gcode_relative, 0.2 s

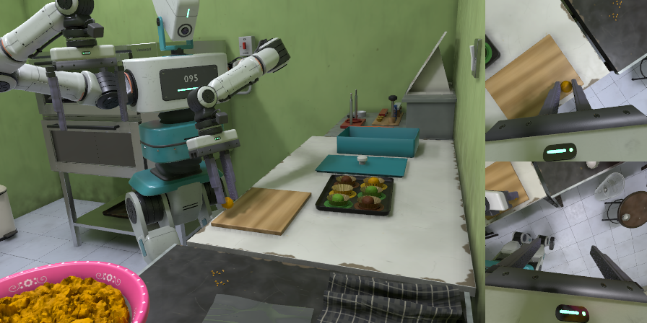R 357 -362 293, 0 0 -100, 0 -100 0, 128. L 481 -98 66, 29 2 -96, 8 -100 0, 29. Base. Camera 1327 -592 438, -81 52 -28, 56 83 -7

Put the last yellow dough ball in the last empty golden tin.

T2 G91 G1 X0.1 Y0.1 Z1.5 A0.0 B0.0 C0.0 S28.7
